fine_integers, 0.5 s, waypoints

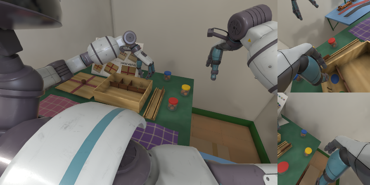R 690 -440 1080, -1 0 -100, 100 0 -1, 119, tips 21 -14 152, 30 130 154, 6 130 155. L 788 -85 927, -1 -1 -100, 7 100 -1, 17, tips 22 -39 153, 30 -76 154, 5 -77 154. Base. Camera 28 -269 1376, 77 23 -60, 29 -96 1
68975,-43973,108049,-22155,-22148,113,11900,2127,-1358,15191,2995,12957,15361,573,13025,15452,78848,-8453,92682,-1172,-31294,187,1698,2171,-3908,15343,2991,-7628,15417,540,-7666,15449,0,0,0

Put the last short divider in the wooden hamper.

68941,-43978,108037,-22152,-22149,90,11900,2124,-1353,15192,2996,12954,15362,572,13023,15453,78737,-19088,92225,-1036,-31311,82,1715,2176,-3892,15346,2988,-7624,15419,538,-7670,15450,1,9,0
